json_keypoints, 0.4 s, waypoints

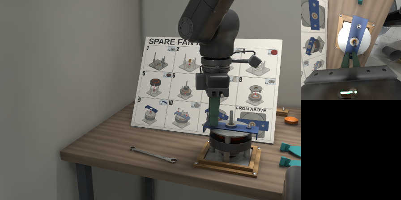R 305 298 100, -1 0 -100, -94 -33 1, 9. Base. Camera -423 157 383, 88 37 -30, 38 -92 -2
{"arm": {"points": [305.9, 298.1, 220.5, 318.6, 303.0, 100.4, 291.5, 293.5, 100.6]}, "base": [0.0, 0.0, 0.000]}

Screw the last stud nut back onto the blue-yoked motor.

{"arm": {"points": [305.4, 297.7, 220.0, 325.8, 292.5, 99.8, 283.7, 304.0, 100.1]}}
